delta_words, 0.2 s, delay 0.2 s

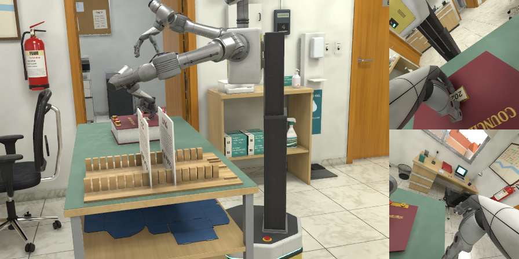R -254 103 2253, 0 100 0, -98 0 20, 104, tips 9 -10 133, 25 112 135, 7 113 135, -11 113 131. L -257 401 2011, -11 99 -3, -94 -12 -32, 11, tips 17 -32 123, 18 -71 124, 7 -48 70, -11 -45 62. Base. Camera 1333, -1 23 97, 100 3 0

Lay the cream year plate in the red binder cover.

R right 0 tipaway 0 L down 3 away 1 tipaway 2 tipright 6 close 11t500498500i501501499m500500500r500501500
